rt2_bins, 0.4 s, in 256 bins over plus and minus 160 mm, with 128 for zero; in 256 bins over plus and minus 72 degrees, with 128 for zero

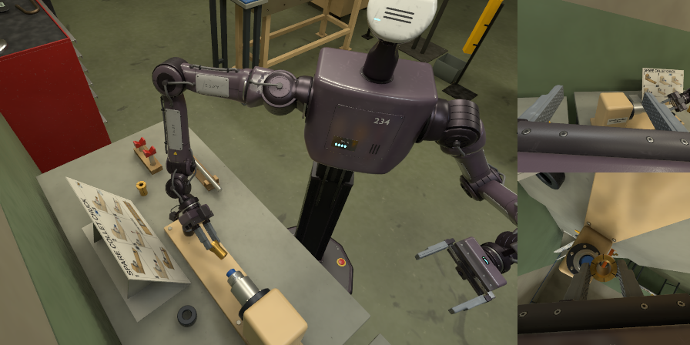R 323 -359 949, 57 70 -43, -77 29 -56, 37. L 438 197 1238, 53 -84 -12, -83 -54 10, 110. Base. Camera 814 -148 1928, -64 -10 -77, -22 98 5

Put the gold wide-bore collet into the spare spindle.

0 150 144 131 149 132 114 255 128 128 128 128 128 128 0 128 128 128
